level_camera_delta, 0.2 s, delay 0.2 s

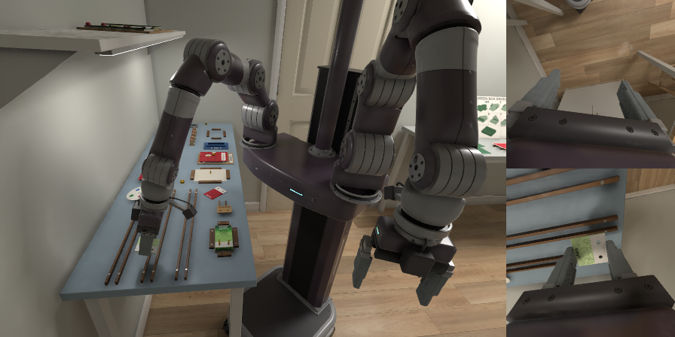R -247 502 490, -25 97 -4, 13 0 -99, 50. L 253 366 283, 0 100 0, 96 0 -26, 94. Base. Camera 586, 3 48 88, 100 -6 0

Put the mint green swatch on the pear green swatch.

R595505545503500482494 L500500500 B500500500
